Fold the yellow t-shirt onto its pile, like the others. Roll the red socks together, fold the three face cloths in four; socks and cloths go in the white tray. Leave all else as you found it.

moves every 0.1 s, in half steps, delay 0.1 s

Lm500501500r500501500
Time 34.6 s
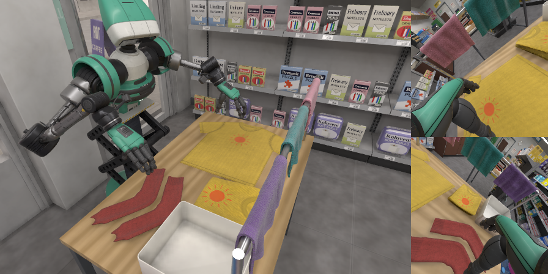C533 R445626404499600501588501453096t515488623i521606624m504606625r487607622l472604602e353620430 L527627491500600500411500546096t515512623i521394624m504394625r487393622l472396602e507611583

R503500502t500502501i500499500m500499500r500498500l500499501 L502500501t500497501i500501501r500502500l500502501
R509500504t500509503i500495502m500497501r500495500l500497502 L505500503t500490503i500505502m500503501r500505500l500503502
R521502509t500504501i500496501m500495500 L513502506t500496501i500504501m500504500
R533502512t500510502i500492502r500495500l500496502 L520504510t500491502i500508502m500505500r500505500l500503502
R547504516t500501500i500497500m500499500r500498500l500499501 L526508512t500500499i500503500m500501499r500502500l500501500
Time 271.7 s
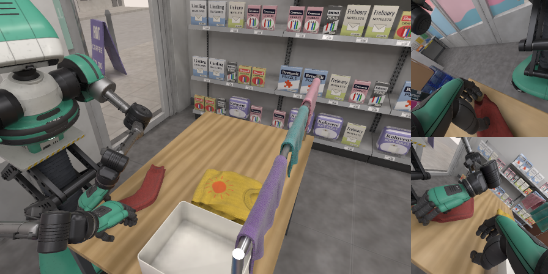C533 R438645356506598516538483591035t515522624i521572625m504572625r487572621l473575610e348607341 L412663384506600503587493548049t515485624i521421626m504421626r487421622l472418609e429623473

hold
hold
L500500500
hold
L500502500
hold
L500502500
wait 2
L501502503501500498500t500497500i500502500m500501500r500505500l500505500
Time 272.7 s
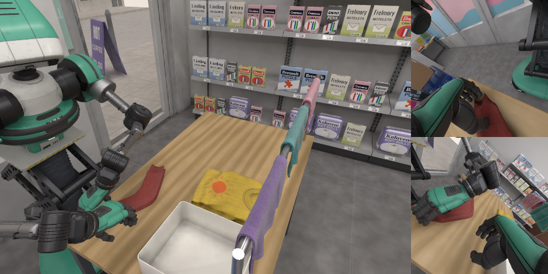C533 R438645356507598516538483591035t515522624i521572625m504572625r487572621l473575610e348607341 L412663384506600503588494548049t515485624i521421626m504421625r487421622l472418609e429623473

L503502502t501493499i499504499m500502499r500506500l500506500
Lt501488498i500506499m500503499
L505502503501500498500t500492499r500503500l501503500
Lt500491499i500505500m500504500r500503500l501503500
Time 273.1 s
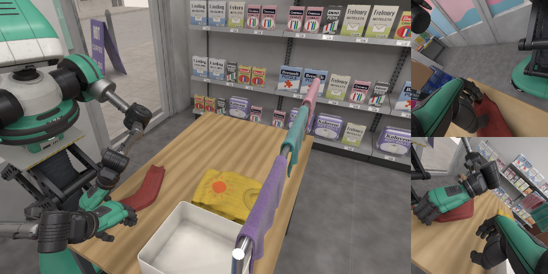C533 R438645356506598516538483591035t515522624i521572625m504572625r487572621l473575610e348607341 L412664384506600503587493548038t516477623i521425625m504423625r487426622l472424609e429623473

L505500503501500498500i500505500m500504500r500503500l500503500
Lt500494499i500505500m500504500r500503500l500503500
L505500503501500498500t500495500i500505500m500504500r500504500l500504500
L503500502t500496500i500504500m500504500r500504500l500504500
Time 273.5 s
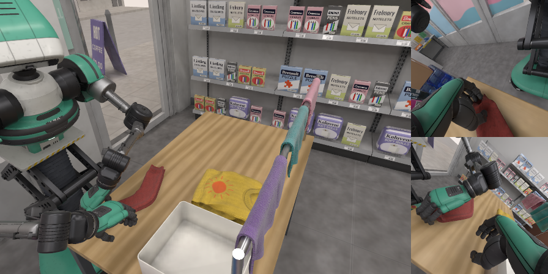C533 R438645356506598516538483591035t515522624i521572625m504572625r487572621l473575610e348607341 L413664385507600504587492548026t515470623i521430625m504427625r487430622l472427609e430623473

L503500502502500497500t500496500i500504500m500504500r500504500l500504500
L503500502t500496499i500504499m500504500r500504500l500504500
L503500502t500496499i500504499m500504500r500504500l500504500
L503500502499500497500t500496499i500504499l500504500
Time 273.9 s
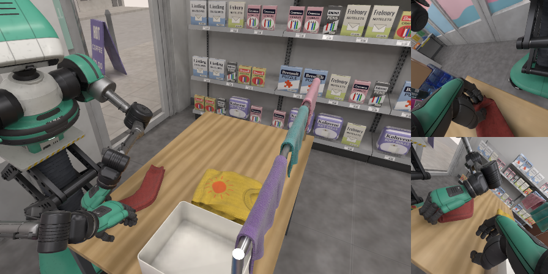C533 R438645356507598516538483591035t515522624i521572625m504572625r487572621l473575610e348607341 L414664385509600505587490548017t516466622i521435624m504432625r487435622l472433609e430623473

L503500502m500503500r500502500
L503500502502500497500t500497500r500502500l500502500
L503498502i500502500m500502500l500502500
L502498501502500497500t500497500m500502500r500502500
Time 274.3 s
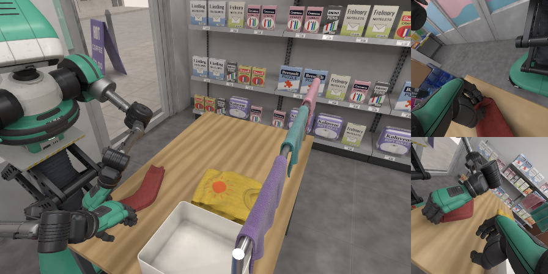C533 R438645356506598516538483591035t515522624i521572625m504572625r487572621l473575610e348607341 L415664385510599506587488548010t516462622i521438624m504436625r487438622l472436609e430622474

L503500502502500497500i500502500r500502500l500502500
L502500504503500495500t500497499i500503500m500502500r500503500l500502500
Lm500502500l500502500
L502500501m500502500r500502500l500502500
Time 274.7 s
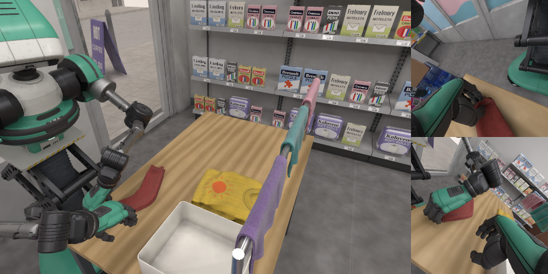C533 R438645356506598516538483591035t515522624i521572625m504572625r487572621l473575610e348607341 L415664386513599507587485547006t516460622i521441624m504438625r487440622l472438609e430622473

Lt500498500i500502500m500502500
Lr500501500
Lt500497500i500502500m500502500r500501500l500501500
Li500503499r500502500l500502500
Lt500496499i499504499m500502499
Lm500502499r500502500l500502500
hold
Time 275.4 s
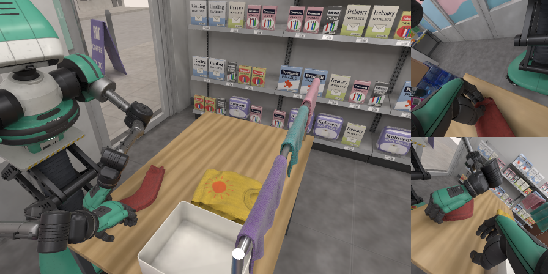C533 R438645356506598516538483591035t515522624i521572625m504572625r487572621l473575610e348607341 L416664386513599508587485548002t515459622i521442624m504441624r487444622l472442609e430621473

Li500504499
Lt501496499r500501500
Lm500501500
L500498500l500501500
L500496500t501495499i500504499m500502500
L502492501499500502500r500501500
L502488501496500507500i500505499
L503484502495500508500t501494498m500502500r500502500l500501500
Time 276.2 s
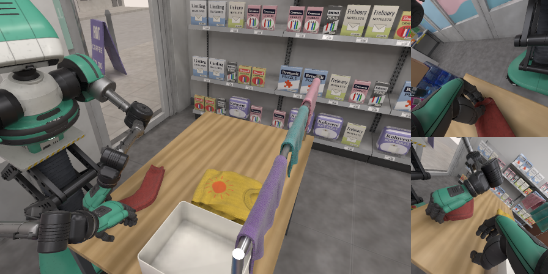C533 R438645356506598516538483591035t515522624i521572625m504572625r487572621l473575610e348607341 L416663386513599507587485548001t516459623i521442625m504442624r487445622l472444609e431621473

L502482504493500510500
L503480502492500512500i499506498l500502500
L505482503493500515500m500502499
L508484505492500516500
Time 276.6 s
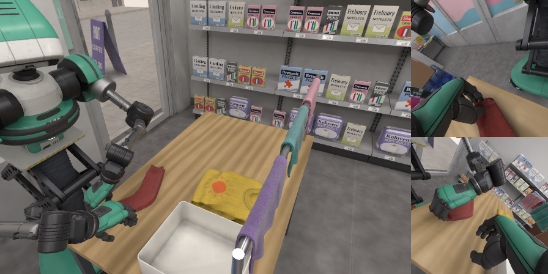C533 R438645356506598516538483591035t515522624i521572625m504572625r487572621l473575610e348607341 L416660386506600503587494548001t516459623i521442625m504443625r487447622l472445609e431622475

L512484508491500518500i500506498
L513484509489500521500
L513486509489500521500
L513488509490498520500
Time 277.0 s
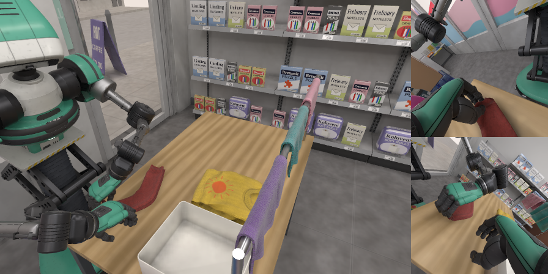C533 R438645356507598516538483591035t515522624i521572625m504572625r487572621l473575610e348607341 L418656387493600496587508548000t516458623i521442625m504444624r487447622l472446609e431624478

L511490505493500515500
L507494504495500508500
L503498502497500505500
hold
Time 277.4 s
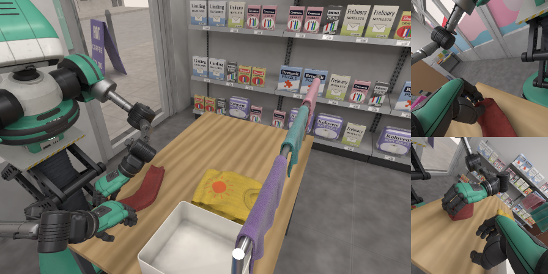C533 R438645356506598516538483591035t515522624i521572625m504572625r487572621l473575610e348607341 L420654388483598490586520547000t516458623i521442625m504444624r487447622l472446609e431626480

L500498500
hold
hold
hold
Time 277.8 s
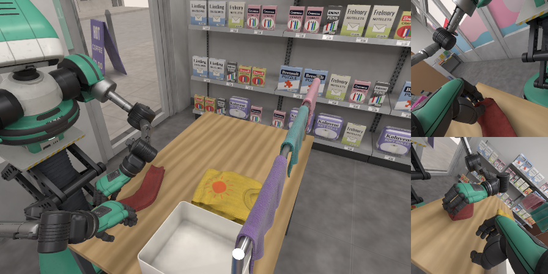C533 R438645356506598516538483591035t515522624i521572625m504572625r487572621l473575610e348607341 L420654388482598490585521547000t516458623i521442625m504444624r487447622l472446609e431626481

L503500502498500503500
L507500504496500507500
L512502508494500513500
L515500510491500518500
L520502513489500521500
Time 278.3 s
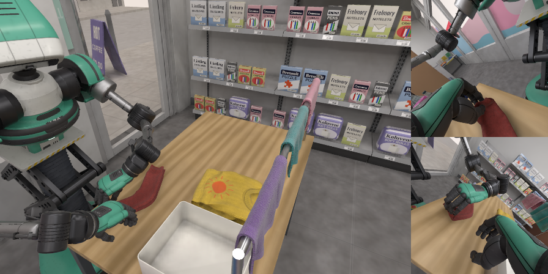C533 R438645356507598516538483591035t515522624i521572625m504572625r487572621l473575610e348607341 L421654389477597487584526547000t516458623i521442625m504444624r487447622l472446609e431627482

L522502514489500521500
L521504511489500521500
L520504510490500520500
L518504509490500515500
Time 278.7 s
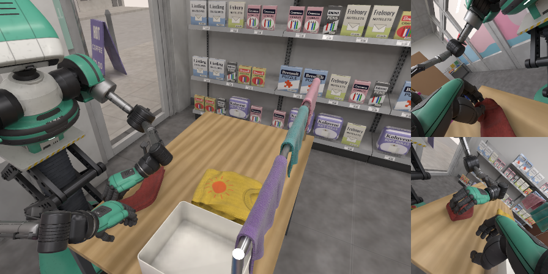C533 R438645356506598516538483591035t515522624i521572625m504572625r487572621l473575610e348607341 L425654391463591480579542544000t516458623i521442625m504444624r487447622l472446609e429630483

L517506511491500513500
L517510511493500515500
L517512511493500515500
L515512510494500513500
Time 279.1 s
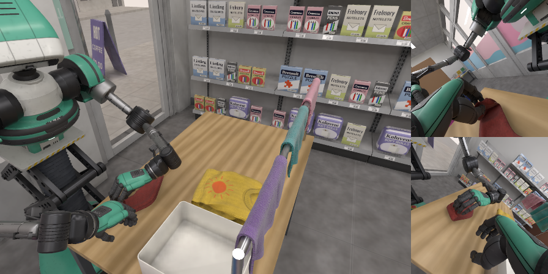C533 R438645356507598516538483591035t515522624i521572625m504572625r487572621l473575610e348607341 L428656393454585474574553541000t516458623i521442625m504444624r487447622l472446609e428631483

L512512508493500510500
L508510505495500508500
L507508504497500505500
hold
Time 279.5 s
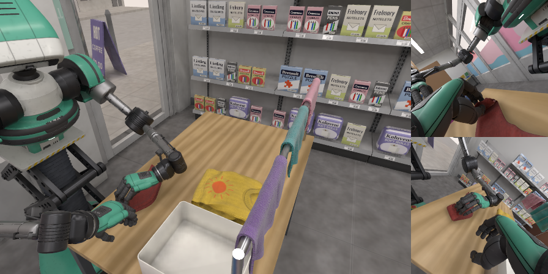C533 R438645356506598516538483591035t515522624i521572625m504572625r487572621l473575610e348607341 L430658394447579470570561538000t516458623i521442625m504444624r487447622l472446609e427632482

hold
hold
L500498500502500497500
L502498501504500493500
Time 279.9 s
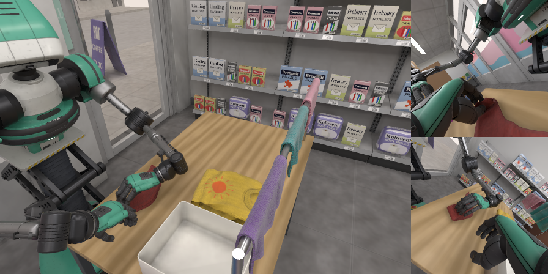C533 R438645356506598516538483591035t515522624i521572625m504572625r487572621l473575610e348607341 L431658394446579470569561538000t516458623i521442625m504444624r487447622l472446609e427632482

L502498501508500488500t500498499i500504499m500501500r500499500l500498500
L502498501508500484500t500504501i500500499m500498501r500495500l500494501
L500498500510500480500t500509502i500497500m500496501r500492500l500493500
L502498501512500477500l500494500e516484513
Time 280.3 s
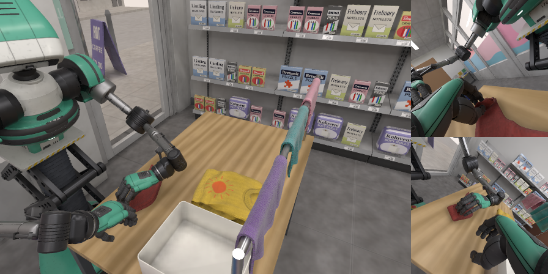C533 R438645356506598516538483591035t515522624i521572625m504572625r487572621l473575610e348607341 L432658395454585474574553541003t515460623i521443625m504443625r487445621l472442609e428631483

L502498501512500477500t500509501i500494501m500495500r500493500l500493500
L503498502510500480500t500503500i500498500m500498500r500497500l501496500
L502500501508500484500t500504500i500496500m500496500r500495500l501495500
L503500502508500484500t500501500i500499500m500498500r500498500l500498500
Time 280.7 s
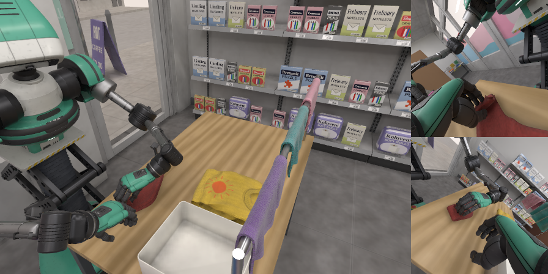C533 R438645356506598516538483591035t515522624i521572625m504572625r487572621l473575610e348607341 L432659395467592482581538545016t515469624i521438625m504438625r487437621l472435609e431628485

L503500502507500485500t500504500i500496500m500495500r500496500l500496500
L505498503509500487500t500502500i500498500m500498500r500498500l500498500
L504500505508500488500t500505500i500496500m500496500r500496500l500496500
L502500504508500488500t500502500i500498500m500498500r500498500l500498500
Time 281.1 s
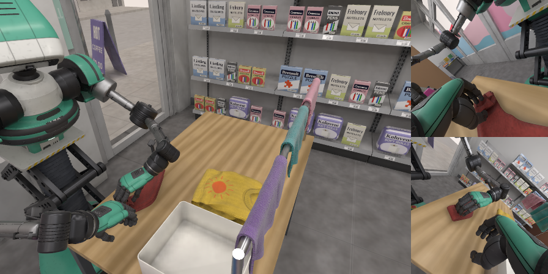C533 R438645356506598516538483591035t515522624i521572625m504572625r487572621l473575610e348607341 L434659396476596487584527547023t515472624i521434625m504434625r487433622l473431609e432626485

L502500501506500487500t500504500i500496500m500496500r500496500l500496500
L502498501506500487500t500502500i500498500m500498500r500498500l500498500
L500496500508500488500t500503500i500497500m500497500r500497500l500497500
L498490499509500487500t500503500
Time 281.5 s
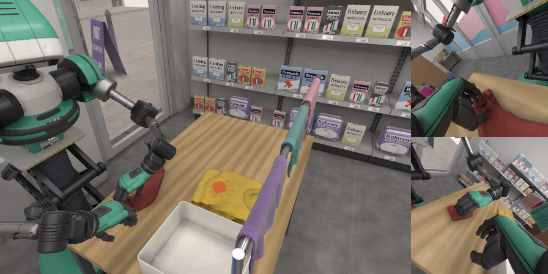C533 R438645356506598516538483591035t515522624i521572625m504572625r487572621l473575610e348607341 L434659396485598491586518548030t515475624i521431625m504430625r487430622l473428609e433625485

L495482497507500485500i500498500l500498500
L494476498507500485500t500502500i500498500m500498500r500498500l500498500
L494474498508500488500
L495474497507500490500t500502500i500498500l500498500
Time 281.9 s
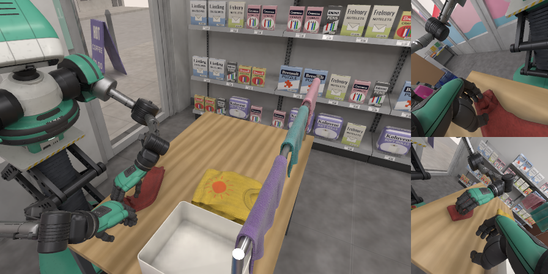C533 R438645356506598516538483591035t515522624i521572625m504572625r487572621l473575610e348607341 L434656396494600497587506549035t515478624i521428625m504428625r487427622l472426609e435622484

L495478497505500492500
L497484498
L498492499502502497500
hold
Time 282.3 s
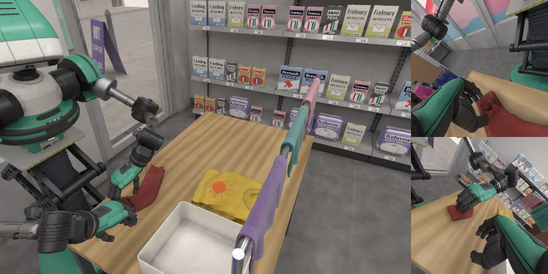C533 R438645356506598516538483591035t515522624i521572625m504572625r487572621l473575610e348607341 L433652396499600500587501549037t515479624i521427625m504427625r487427622l472424609e436619483

hold
hold
L496498500
L492500497499498497500
L485500493502498494500
